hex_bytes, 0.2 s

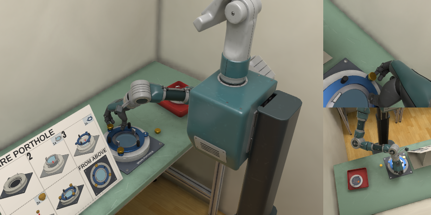R -143 1043 1282, -1 100 1, -82 -1 57, 44, tips 15 19 124, 25 83 126, 6 74 125, -10 40 66, -22 40 59. Base. Camera 1112, 2 60 80, 100 -3 0

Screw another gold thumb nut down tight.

7ED79B801800800800B5F8008008007FD7D87FF8008008008008008008008008008048007FE
